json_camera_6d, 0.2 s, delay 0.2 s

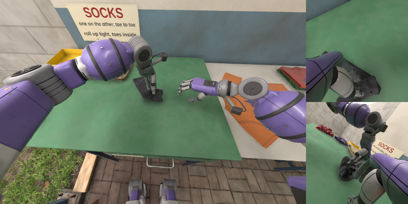R 150 -25 474, -37 35 86, -80 -59 -10, 41, tips 15 19 124, 21 75 125, 4 75 125, -13 76 122. L 6 -58 528, 17 88 45, -4 46 -89, 5, tips 13 -30 126, 22 -50 126, 5 -51 126, -13 -48 122. Base. Head 0 55. Camera 1276, 0 -57 -82
{"right": {"position": [0.150, -0.025, 0.474], "rotation": [-0.474, 0.725, -0.500, -0.800, -0.592, -0.100], "gripper": 0.041, "thumb": [0.015, 0.019, 0.124], "index": [0.021, 0.075, 0.125], "middle": [0.004, 0.075, 0.125], "ring": [-0.013, 0.076, 0.122]}, "left": {"position": [0.006, -0.058, 0.528], "rotation": [0.985, -0.131, -0.114, -0.041, 0.462, -0.886], "gripper": 0.005, "thumb": [0.013, -0.030, 0.126], "index": [0.022, -0.050, 0.126], "middle": [0.005, -0.051, 0.126], "ring": [-0.013, -0.048, 0.122]}, "base": [0.000, 0.000, 0.000], "head": [-0.001, 0.961]}

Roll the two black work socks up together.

{"right": {"position": [0.150, -0.025, 0.474], "rotation": [-0.474, 0.725, -0.500, -0.800, -0.592, -0.101], "gripper": 0.041, "thumb": [0.015, 0.019, 0.124], "index": [0.021, 0.075, 0.125], "middle": [0.004, 0.075, 0.125], "ring": [-0.013, 0.076, 0.122]}, "left": {"position": [0.005, -0.066, 0.548], "rotation": [0.989, -0.148, -0.005, 0.035, 0.264, -0.964], "gripper": 0.000, "thumb": [0.018, -0.063, 0.114], "index": [0.019, -0.036, 0.120], "middle": [0.005, -0.042, 0.121], "ring": [-0.013, -0.047, 0.122]}, "base": [0.000, 0.000, 0.000], "head": [-0.001, 0.961]}
